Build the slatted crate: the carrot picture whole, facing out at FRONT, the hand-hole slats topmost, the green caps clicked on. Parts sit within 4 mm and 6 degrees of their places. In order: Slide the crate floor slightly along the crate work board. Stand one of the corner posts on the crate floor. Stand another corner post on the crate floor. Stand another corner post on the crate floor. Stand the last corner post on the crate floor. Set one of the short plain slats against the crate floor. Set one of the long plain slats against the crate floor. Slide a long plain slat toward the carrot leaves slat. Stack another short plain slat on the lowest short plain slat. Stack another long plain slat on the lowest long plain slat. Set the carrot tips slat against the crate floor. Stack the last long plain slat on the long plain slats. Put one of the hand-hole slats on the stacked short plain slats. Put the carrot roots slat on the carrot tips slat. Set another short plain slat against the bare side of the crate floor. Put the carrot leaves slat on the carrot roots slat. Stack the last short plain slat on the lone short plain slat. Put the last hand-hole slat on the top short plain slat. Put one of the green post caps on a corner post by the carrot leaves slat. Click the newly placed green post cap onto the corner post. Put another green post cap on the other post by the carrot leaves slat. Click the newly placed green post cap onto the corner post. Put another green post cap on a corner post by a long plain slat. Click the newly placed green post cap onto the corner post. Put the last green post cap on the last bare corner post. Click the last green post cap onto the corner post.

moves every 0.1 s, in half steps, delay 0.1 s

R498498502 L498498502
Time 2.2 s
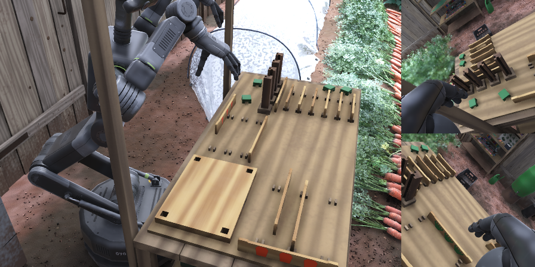C535 R512638527500600500600500493096t515488623i521606624m504606625r487607622l472604602e447629474 L503626606500600500400500507096t515512623i521394624m504394625r487393622l472396602e477599685

R496492502 L496494502
R494480503e510498501 L494482503e514498496
R494466503500500498500e514490502 L492468503500500498500e519490494
R494456503e512478503 L494458503e515480494
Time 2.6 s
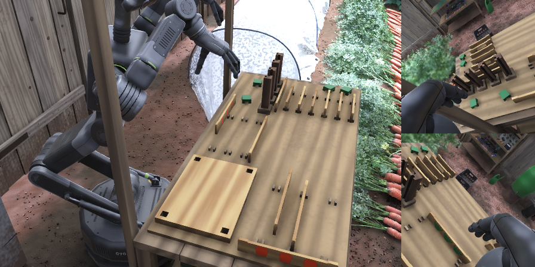C535 R511635527500600500600500493096t515488623i521606624m504606625r487607622l472604602e448629474 L502623606500600500400500507096t515512623i521394624m504394625r487393622l472396602e478598684

R494450503e511470507 L494452503e511474493
R496444504e511464509 L496444502e507470491
R498450504e507464507 L498448504e505470493
R500454502e503464506 L498456504e504470496
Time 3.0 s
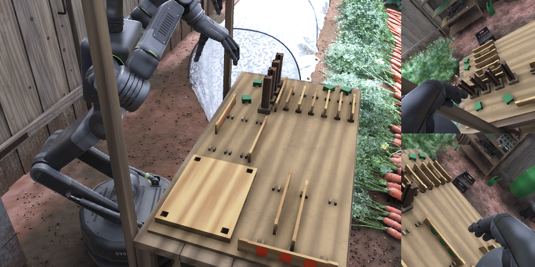C535 R510624528501600500600499493096t515488623i521606624m504606625r487607622l472604602e450622475 L501612606501600500400501507096t515512623i521394624m504394625r487393622l472396602e480593682

R500458502e500464504 L500460502e502470496
R498458502e500466504 L500460502e502470496
R498458502e500464504 L498458502e502468496
R500460504e498464504 L498460502e502468498
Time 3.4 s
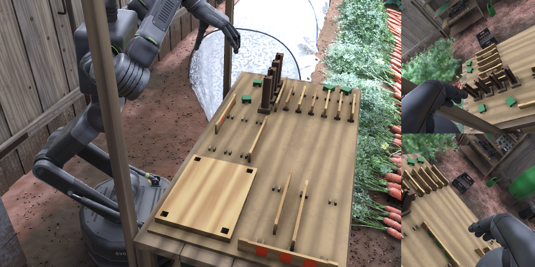C535 R511615527500600500600500493096t515488623i521606624m504606625r487607622l472604602e451614477 L502603606500600500400500507096t515512623i521394624m504394625r487393622l472396602e481586681

R500458504e500464504 L500458504e502468496
R500458504e500464504 L500458504e504470496
R500458502e502466504 L502458502e504472496
R500460502e502468504 L502462502e506472495
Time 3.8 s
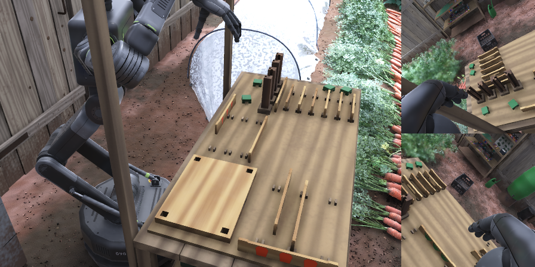C535 R511606528500600500600500493096t515488623i521606624m504606625r487607622l472604602e451606478 L502594606500600500400500507096t515512623i521394624m504394625r487393622l472396602e481579680

R500462502e504468504 L500462502e508474495
R500464504e504468504 L500464502e509476495
R500474504e502476502 L500474504e511484495
R500486504e506490501 L500486504e513500494
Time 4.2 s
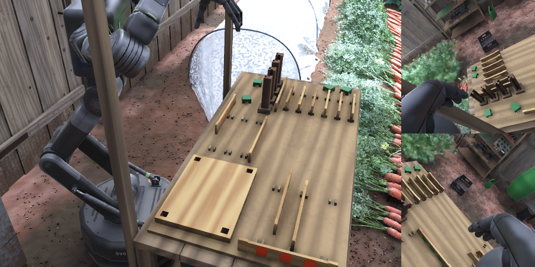C535 R511598527500600500600500493096t515488623i521606624m504606625r487607622l472604602e452599478 L502586606501600500400501507096t515512623i521394624m504394625r487393622l472396602e483573679

R500496502 Le509506493
L498500502500500502500
hold
hold
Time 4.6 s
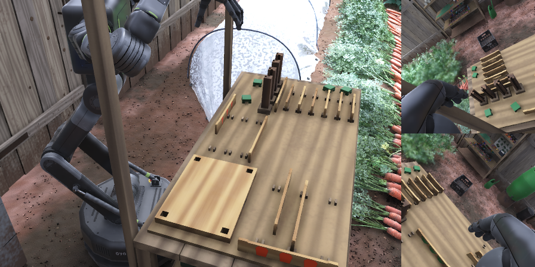C535 R512598527500600500600500493096t515488623i521606624m504606625r487607622l472604602e452598479 L503586606500600500400500507096t515512623i521394624m504394625r487393622l472396602e485573678

R496498504500500502500 L496498504m500501500r500501500
R491508509505500506500t500506501i500494501m500494500r500494500l500496502e494498497 L493512507496502500500t500494501i500506501m500506500r500506500l500504502e496502517
R483520514509500509500t500511501i500489501m500488500r500488500l500491504e483498490 L489530509490504503500t500489501i500511501m500512500r500512500l500509504e496512533
R469540526518502516500t500511501i500488501m500488500r500488500e480510486 L483552512485508508500t500488501i500512501m500512500r500512500e509540543
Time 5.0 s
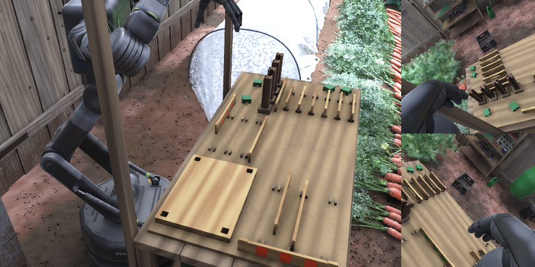C535 R511599528497600503600503493096t515491624i521602625m504603625r488603622l472602604e452598478 L502588606499600498400499508096t515509624i521398625m504398625r488397622l472398604e484574679

R454558535527504525500t500512500i500488500m500488500r500488500 L477574515483510510500t500487500i500512500m500512500r500512500
R441568545534508532500t500512500i500489500m500488500r500488500l501494503 L474590517481512512500t500488500i500511500m500512500r500512500l501506503
R429570550538510538500t500512500i500489500m500488500r500488500l501490503 L474600519479514514500t500488500i500511500m500512500r500512500l501510503
R424560555539514542500t500513500i500489500m500488500r500488500l501485502 L474604521482514516500t500487500i500511500m500512500r500512500l501513502
